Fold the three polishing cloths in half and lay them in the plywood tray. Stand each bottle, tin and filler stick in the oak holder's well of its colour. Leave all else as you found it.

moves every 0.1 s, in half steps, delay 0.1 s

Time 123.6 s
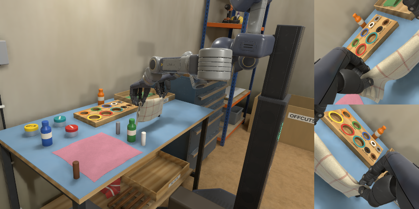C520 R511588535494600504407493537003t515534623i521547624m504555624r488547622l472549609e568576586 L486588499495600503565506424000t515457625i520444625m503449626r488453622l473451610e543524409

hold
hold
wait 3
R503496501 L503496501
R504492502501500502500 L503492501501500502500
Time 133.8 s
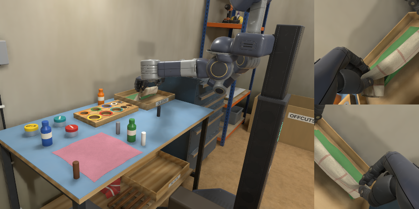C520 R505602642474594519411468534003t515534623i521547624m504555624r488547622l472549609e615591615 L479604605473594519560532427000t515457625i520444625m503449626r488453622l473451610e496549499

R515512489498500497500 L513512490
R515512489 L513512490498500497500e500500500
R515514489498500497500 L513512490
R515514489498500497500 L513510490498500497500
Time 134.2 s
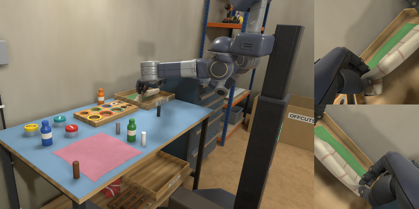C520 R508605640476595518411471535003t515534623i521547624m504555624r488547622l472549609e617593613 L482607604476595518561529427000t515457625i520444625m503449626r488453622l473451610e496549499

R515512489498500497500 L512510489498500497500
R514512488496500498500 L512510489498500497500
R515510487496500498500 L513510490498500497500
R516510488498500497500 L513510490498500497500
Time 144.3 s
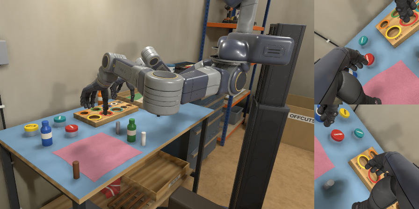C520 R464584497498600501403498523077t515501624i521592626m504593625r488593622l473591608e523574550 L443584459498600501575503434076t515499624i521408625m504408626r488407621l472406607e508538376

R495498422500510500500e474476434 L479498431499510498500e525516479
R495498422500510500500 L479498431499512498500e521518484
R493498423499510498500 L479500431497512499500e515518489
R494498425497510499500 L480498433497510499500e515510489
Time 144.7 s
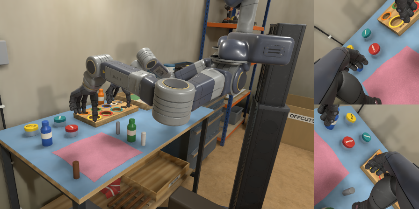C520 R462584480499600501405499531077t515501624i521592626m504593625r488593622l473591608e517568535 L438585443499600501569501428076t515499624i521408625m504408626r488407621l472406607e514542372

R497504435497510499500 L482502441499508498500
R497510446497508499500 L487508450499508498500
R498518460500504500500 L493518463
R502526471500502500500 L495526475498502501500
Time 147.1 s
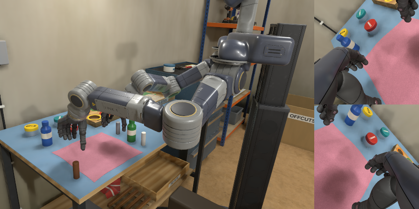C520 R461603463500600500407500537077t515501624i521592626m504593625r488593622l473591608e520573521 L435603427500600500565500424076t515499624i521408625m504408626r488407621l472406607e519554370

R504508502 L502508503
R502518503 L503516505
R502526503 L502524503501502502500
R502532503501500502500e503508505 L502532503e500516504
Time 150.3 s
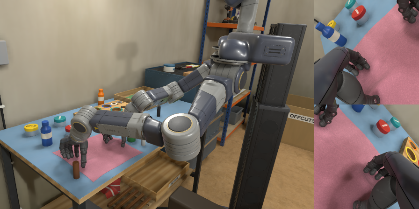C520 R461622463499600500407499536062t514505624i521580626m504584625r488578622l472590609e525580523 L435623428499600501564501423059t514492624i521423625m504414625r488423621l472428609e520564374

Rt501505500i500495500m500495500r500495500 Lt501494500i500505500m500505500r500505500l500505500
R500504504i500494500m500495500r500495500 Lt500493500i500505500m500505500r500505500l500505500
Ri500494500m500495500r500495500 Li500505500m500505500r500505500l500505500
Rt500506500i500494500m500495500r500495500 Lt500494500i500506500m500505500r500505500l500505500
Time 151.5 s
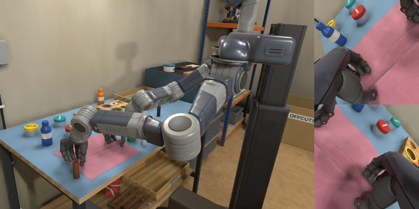C520 R461622463499600500407499536044t515511624i521572625m504567626r488557622l472590609e525580523 L435623428499600500565501424036t515481625i521431625m504430625r488441621l472447609e520564373

Rt500507500m500494499r500494500 Lt500497499m500504500r500505500l500504500
Rt500507500m500493499r500494500 Lm500505500r500505500
Rt500507500m500494499r500494499 Lr500505500
Rt500507500m500495500r500495499 Lt500497500i500499500m500505500r500505500
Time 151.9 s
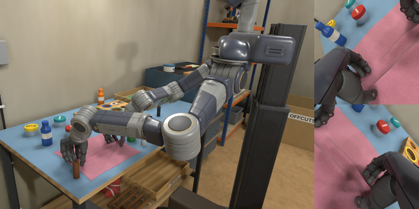C520 R461622463499600500407499536038t515514625i521572625m504560625r488550622l472590609e525580523 L435623428499600500564501424033t515481624i521431625m504435625r488447622l472451609e520564374

Rt500503500m500495500 Lm500505500r500505500
Rm500495500 Lm500505500r500504500
Rm500495500 Lm500505500
Rm500495500 Lm500505500
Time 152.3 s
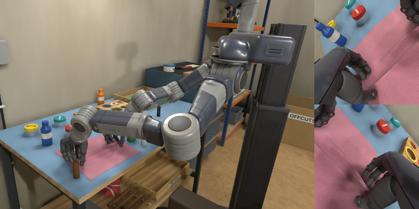C520 R461622463499600500407499536035t515514625i521572625m504554625r488547621l472590609e525580523 L435623428499600500564501424031t515481625i521430625m504440626r488453622l472451609e520564374

Rm500495500 Lm500506500
Rm500495500 Lm500506500
Rt500506500m500499500r499507501 Lt501490499i500502500m500502499r500488500l500489500
Rt501513499i500496500m500499499r500509500 Lt501484497i500506499m501503498r500489500
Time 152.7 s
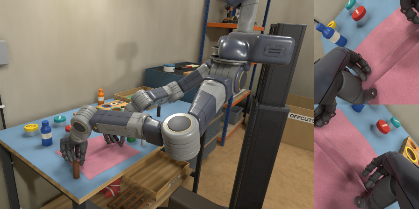C520 R461622463499600500407499537033t515513625i521572625m504550626r488548621l472590609e525580523 L435622429499600501564502423025t515477624i521431625m503443626r488450622l472449609e520564374

Rt501519497i500493499m501497498 Lt502480495i500509498m501505497r500492500
Rt502523496i500492498m501496498r500503500l500499500 Lt501485496i500508498m500505498r500499500l500498500
Rt502520496i500493498m500496498r500499500 Li500505499m500505499r500502500l500501500
Ri500495499m500496499r500497500l500499500 Lt500497500l500502500
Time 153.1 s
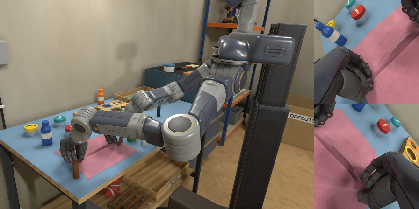C520 R461623463499600500407499537008t516532622i521563623m504546623r488555621l472589609e525580523 L435623428499600501564501424000t516458620i521440623m504447624r488443622l472441609e520565374

Rt500507499i500496500m500496500l501498501 Lt500498500i500502500m500503500r500502500l500502500
Rr500498500 Lt500498500i500502500m500503500r500502500l500502500
Rt500507499i500497500r500497500 Lt500497500i500503500m500503500r500502500l500502500
Rt500508498i500497500r500497500l500501500 Lm500503499r500503500l500503500
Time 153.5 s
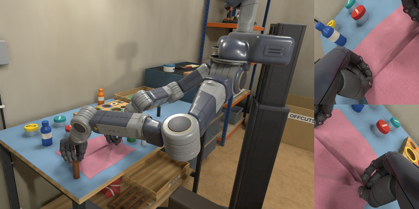C520 R461623463499600500407498537004t517534622i521559623m504545625r488551621l472588610e525580523 L435623428499600501564501424000t516456620i521442623m504450624r488446622l472444609e520564374

Rt500509498i500497500r500497500 Lt500497499i500503500m500504499
Ri500497499r500497500 Lt500496499m500504499r500503500l500503500
Li500503499
Rt500509497 Li500503499m501504499
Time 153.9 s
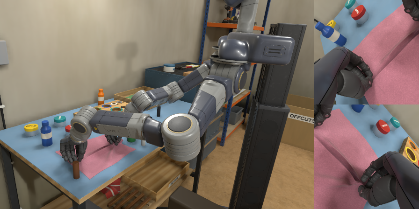C520 R461623463498600500407498536001t517535623i521556623m504546625r488547621l472588610e525580523 L435623428499600501564501424000t516454621i521444624m504452624r488450622l472447609e520564374

Lt500496499i500504499r500501500l501502500
hold
Lr500501500
Lt500495498m500504499r500501500
Li500504499
Lr500501500
Ll500501500
Lt500494498i499505498r500501500
Lm500504498
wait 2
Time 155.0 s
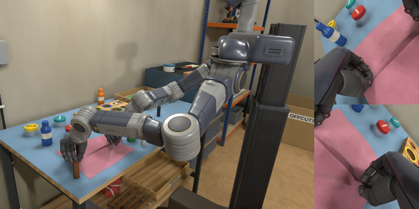C520 R461623463498600500407498536000t517536623i521556623m504546625r488547621l472588610e525580523 L435623428499600501564501424000t516454621i521444624m504454624r488452622l473450609e520564374

Lr500501500
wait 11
R504502502 L503498501t500497499i500502500m500501500r499497500l499498500
R502500503 Lt499511502i500492501m500491501r499489501l497487502
R502498503 L501494502t499526503i500481501m499477502r499473501l499474501
R501494502i500498500 L501492502t499530503i500478501m499472502r500472500l501476500
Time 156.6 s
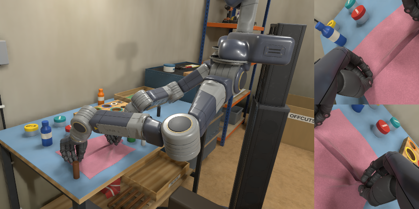C520 R461622463499600501407499537000t517536622i521556623m504546625r488547621l472588610e525580523 L435622428499600501565501424009t516465623i521436625m503445625r487440623l470437611e520564373

R503492501 L502490503t499522501i500483500m501479500r501481499l502485499
R503492501499500498500 L502490503t500510500i500493500m501487499r501491499l502491498
R503490501 L501492502l501495499
R503490501 L503492501
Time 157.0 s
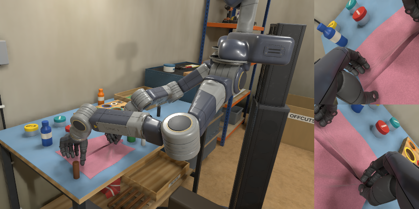C520 R461621463500600500407500537000t518537622i521556624m504546625r488547621l472588610e524579523 L435621429499600501565501424050t515486624i521420625m504421625r488420622l473419609e520564373

R503488501 L503492501
R501486502 L503492501
R501486502 L503492501
R504486502 L503492501
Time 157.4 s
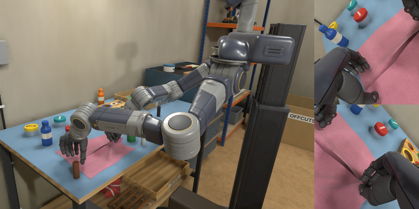C520 R461618463500600500407500537000t518537622i521556624m504546625r488547621l472588610e524579523 L435620428499600501564501424051t515486624i521420625m504420625r488420622l473418609e520563373

R503484501 L501492502
R501484502 L501492502
R503486501 L504492502
R504486502 L504492502
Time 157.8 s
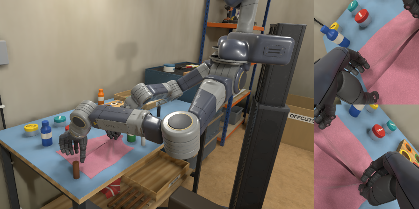C520 R461615463500600500407500537000t518537622i521556624m504546625r488547621l472588610e523578522 L435618429499600501564501424051t515486624i521420625m504420625r488420622l473418609e520562373

R503486501 L503492501
R501486502 L503492501
R501490502 L503494501
R503494501 L501494502
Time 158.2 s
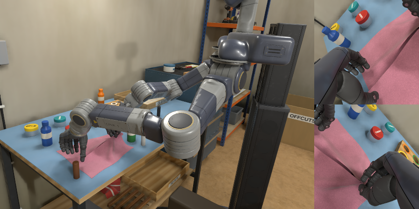C520 R461613463500600500407500537000t518537622i521556624m504546625r488547621l472588610e523577522 L435617428499600501564501424051t515486624i521420625m504420625r488420622l473418609e520562372

R504496502
hold
hold
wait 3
L504502502
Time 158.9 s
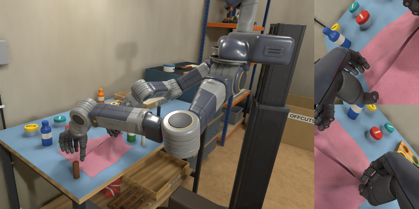C520 R461613463500600500407500537000t518537622i521556624m504546625r488547621l472588610e523577522 L435617428499600501564501424051t515486624i521420625m504420625r488420622l473418609e519562373

L504506502
L506512503
L506518503
L505516504
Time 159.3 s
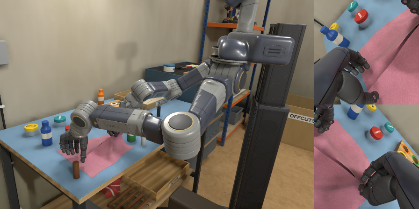C520 R461613463500600500407500537000t518537622i521556624m504546625r488547621l472588610e523577522 L435620429499600501564501424051t515486624i521420625m504420625r488420622l473418609e520563373

L504512502e497500502
L503510501
L502508499498500501500
L503508501
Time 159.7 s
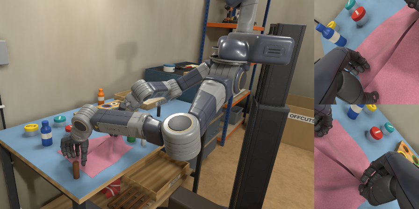C520 R461613463500600500407500537000t518537622i521556624m504546625r488547621l472588610e523577522 L436622429499600500564501424051t515486624i521420625m504420625r488420622l473418609e520564373

L504506502
hold
hold
Lt500499500
L503506501t500494500i500505500m500505500r500505500l500504500
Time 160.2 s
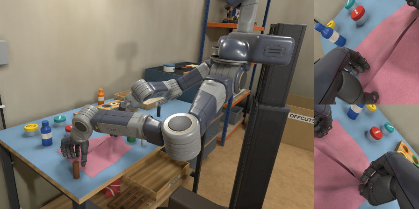C520 R461612463500600500407500537000t518537622i521556624m504546625r488547621l472588610e523577522 L436623429499600500565501424051t515486624i521420625m504421625r488420622l473418609e520564373

hold
Li500505500m500505500r500505500l500504500
Lt500499500i500505500m500505500r500506500l500504500
Li500506500m500505500r500506500l500504500
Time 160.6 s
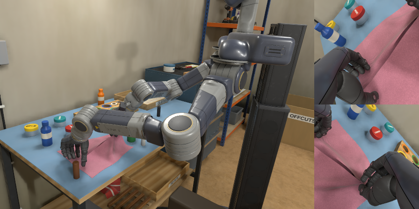C520 R461612463500600500407499537000t518537622i521556624m504546625r488547621l472588610e523577522 L436623429499600500565501424047t515486625i521424626m504425625r488426622l473423609e520564373

Lm500505500r500506500l500504500
Li500507500m500505500r500506500l500504500
Lm500505500r500506500l500504500
Li500502499m500505500r500506500l500504500
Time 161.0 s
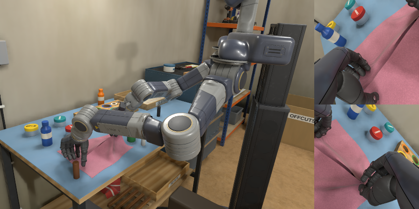C520 R461612464500600500407500537000t518537622i521556624m504546625r488547621l472588610e523577522 L435622429499600501565501424044t515488625i521426626m504432625r488434622l473429609e520564373

Lm500505500r500506500l500505500
Lm500505500r500506500l500505500
Lm500506500r500506500l500505500
Lt500496500m500501499r500498500l500501500
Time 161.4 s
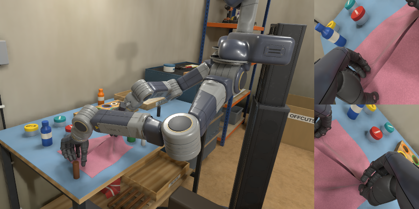C520 R461612464500600500407500537000t518537622i521556624m504546625r488547621l472588610e523577522 L435622429499600500564501424041t515487625i521428625m504435626r488442622l472435609e520564373

Lt501487499i500504500m500503499r500495500
Lt501480497i500508499m500505498l500500499
Lt502475495i500511498m501506498r500499500l500501500
Lt502477495i500510497m501506498r500502500l500503500
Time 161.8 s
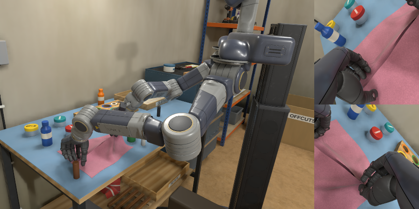C520 R461612463500600500407499537000t518537622i521556624m504546625r488547621l472588610e523577522 L436623429499600500565501424020t515471623i521433625m504440624r488438622l472435609e520564373

Lt501487497i500510498m500506499r500504500l500504500
Lm500505500r500505500l500505500
Lt500497500i500507499m500504500l500504500
Lt500496500i500507499m500504500r500504499l500504500
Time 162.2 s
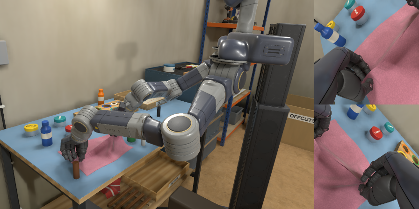C520 R461612464500600500407500537000t518537622i521556624m504546625r488547621l472588610e523577522 L435623429499600500564501424000t517459620i521441623m504446623r488443622l472441609e520564373

Lt500496499i500506499m500505499r500504500l500504500
Lt500495498i500506499m500506499r500504500l500504500
Lt500494498i500506499m500506499r500504500l500504500
Lt500493498
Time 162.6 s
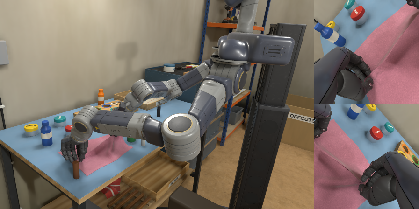C520 R461612464500600500407500537000t518537622i521556624m504546625r488547621l472588610e523577522 L435623429499600500564501424000t517459621i521444624m504449624r488447622l472446609e520564373

Li499507498m500506498r500503500l500503500
Lt500491497m501506498r500503500l501503500
Li500508498
Lm501506498
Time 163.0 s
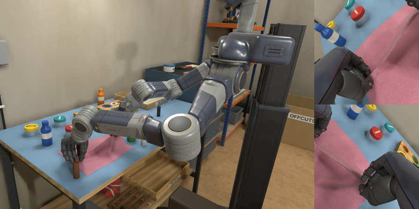C520 R461612463500600500407500537000t518537622i521556624m504546625r488547621l472588610e523577522 L435623429498600500564501424000t517459621i521445624m505450625r487451622l473449609e520564373

Lt500490496r500501500l500501500
L504504500t500489496i499508497m500507498r500501500
Li499508497l500501500
Li499509497r500501500l500501500
Lt500488496
Lm500507497
Lt500487495i499510496
Lm501507497
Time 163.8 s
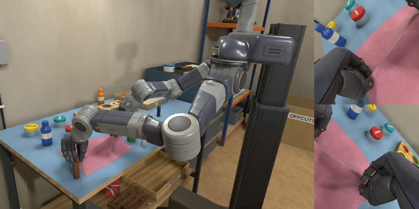C520 R461612464500600500407500537000t518537622i521556624m504546625r488547621l472588610e523577522 L435623429499600500564501423000t517459622i521445625m503452625r487453622l472451609e520564373

Lt500487495
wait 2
L506504499
L504502500
L504498500
L504494500
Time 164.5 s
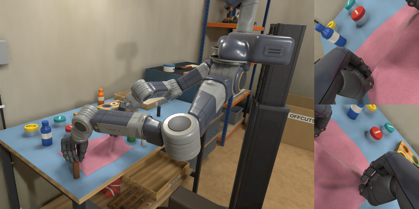C520 R461613463500600500407500537000t518537622i521556624m504546625r488547621l472588610e523577522 L435622429499600500564501423000t517459622i520445625m504452625r487453622l472451609e520564373

L504492500
L503490501
L503488501
L503486501
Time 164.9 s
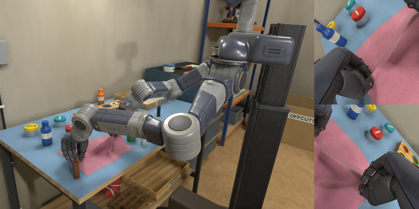C520 R461612463500600500407500537000t518537622i521556624m504546625r488547621l472588610e523577522 L436621429499600500564501423000t517459622i520445625m504452625r487453622l472451609e520563373

L503484501
L504484500
L506482499499500498500
L506480499
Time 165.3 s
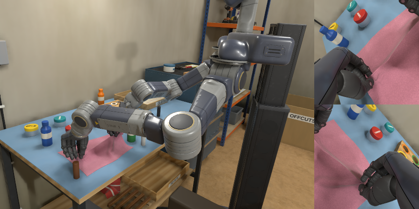C520 R461612463500600500407500537000t518537622i521556624m504546625r488547621l472588610e523577522 L436618428500600500564500424000t517459622i520445625m504452625r487453622l472451609e520562372

L504480500
L504480500
L504482500
L504486500
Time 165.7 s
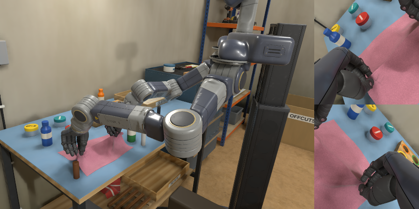C520 R461613463500600500407500537000t518537622i521556624m504546625r488547621l472588610e523577522 L437614428500600500564500424000t517459622i520445625m504452625r487453622l472451609e520560371

L504490500
hold
L503496501
hold
hold
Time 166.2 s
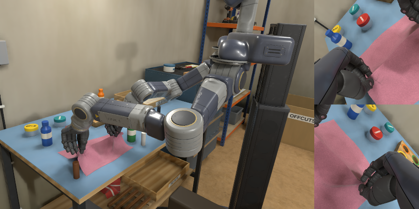C520 R461613463500600500407500537000t518537622i521556624m504546625r488547621l472588610e523577522 L437613428500600500564500424000t517459622i520445625m504452625r487453622l472451609e521560371

hold
Lt500490496i500507497m500503498r500497500l499497501
Lt499505500i500494500m500488501r499489501l497487502
Lt498523502i500480501m500471502r499472502l498474502
Lt498530503i500476501m500471501r499470501l501469499
Li500480500m500482499r501481499
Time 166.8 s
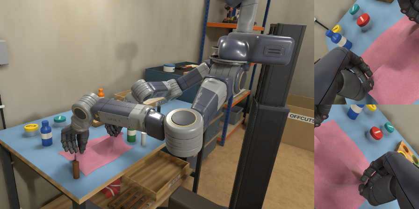C520 R461613463500600500407500537000t518537622i521556624m504546625r488547621l472588610e523577522 L437613428500600500564500424025t515472624i521432626m504433627r486433624l470431612e521560371

Lm500490498r501491498
Lr501495499l501497499
hold
hold
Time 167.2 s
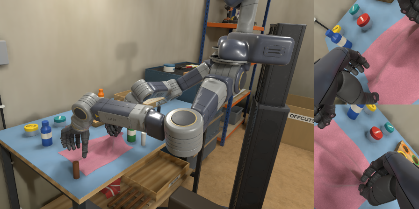C520 R461613463500600500407500537000t518537622i521556624m504546625r488547621l472588610e523577522 L437613428500600500564500424056t515489625i521418625m504418625r487418622l472415609e521560371

hold
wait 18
L501500502t500491500i500508500m500508500r500508500l500508500
L500502504t500497500i500501500m501500500r500506500l500506500
L497506506t501490499i500504500m500502500r500506499l500505500e490498506
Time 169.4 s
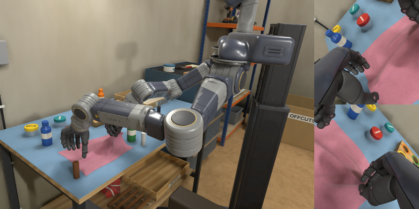C520 R461613463500600500407500537000t518537622i521556624m504546625r488547621l472588610e523577522 L437613428500600500564500424047t515484625i521422625m504422625r488423622l472421609e520560371

L495508507t500495499i500505500m500505500r500505500l500504500e488498507
L493508508t500496500i500505500m500505500r500505500l500505500
L493510508t500497500i500505500m500505500
L492510507t500499500i500502500m500501500
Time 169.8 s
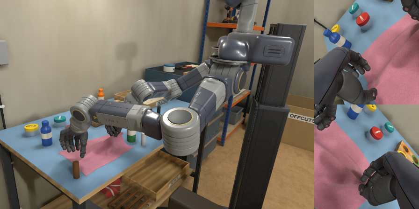C520 R461613463500600500407500537000t518537622i521556624m504546625r488547621l472588610e523577522 L435615430500600500564500423038t515479624i521427625m504426625r488428622l472426609e518560373

L492510507t501491498i500506499m500503499
L495508507t500498500i500502500m500501500
L497508506501500502500t500492499i500505499m500503500
L500508504t499501500i501500500m500500501
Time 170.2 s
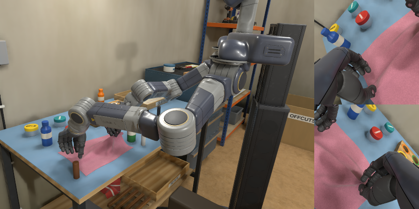C520 R461613463500600500407500537000t518537622i521556624m504546625r488547621l472588610e523577522 L433618431500600500564500424029t516473624i521431625m504428625r488428622l472426609e517561374

L501508502t499504501i500498501m500501501
L503508501i500497501
L503510501t500503501m500501500
L503510501
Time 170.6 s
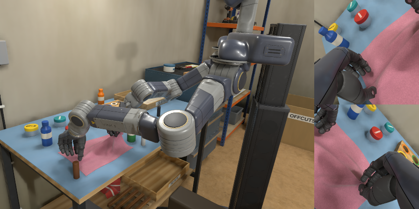C520 R461613463500600500407500537000t518537622i521556624m504546625r488547621l472588610e523577522 L433620431499600500564501423033t515477625i521430626m504429626r488428622l472426609e517563375

L503508501
L501508502
L501508502
L503506501
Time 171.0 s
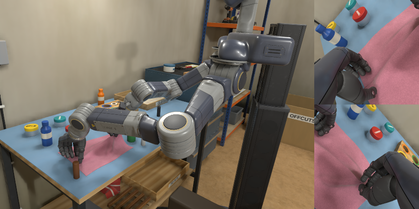C520 R461612463500600500407500537000t518537622i521556624m504546625r488547621l472588610e523577522 L433622431499600500564501424033t515477625i521429626m504429626r488428622l472426609e517564375

L503506501
hold
R500500500
hold
hold
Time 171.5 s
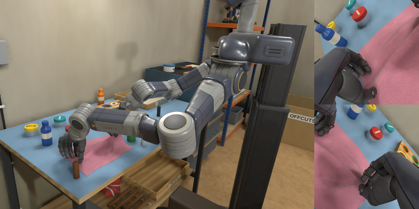C520 R461613463500600500407500537000t518537622i521556624m504546625r488547621l472588610e523577522 L433622431499600500565500424033t515477625i521429626m504429626r488428622l472426609e517564375

L504506500t500504500i500497500m500497500r500497500l500497500
L506506499t500514500i500488500m500488500r500489500l500490500
L508506498t500518499i500487500m500487500r500487500l500488500
L510506497t501519499m500490500r500491500
L510504497t501513499i500493500m500492500l500496500
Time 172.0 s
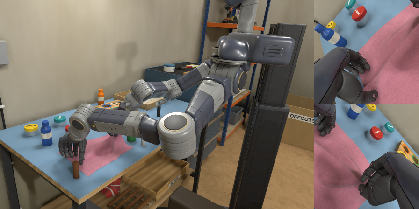C520 R461613463500600500407500537000t518537622i521556624m504546625r488547621l472588610e523577522 L434623430499600500565501424054t515490624i521421626m504420625r488417622l472415609e518565375

L509504500i500494500m500493500
L507504500t500497501i500495500
L507504500t500492501i500502500m500501500r500507500l501507500
L509502500499500498500t500484501i500508500m500505500e501494497
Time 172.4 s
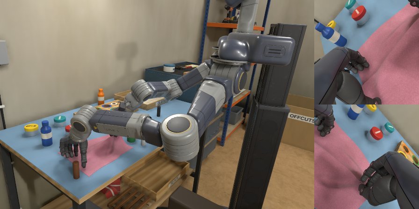C520 R461613463500600500407499537000t518537622i521556624m504546625r488547621l472588610e523577522 L435623429499600500565501424067t516497624i521416626m504415625r488416622l472413610e519565374

L509504500t501477499i500512499m500508500
Lt501479499i500512499r500502500l500502500
Lt501485498m500506499r500505500l500504500
Lt501491499i500505500m500507500r500508500l500508500
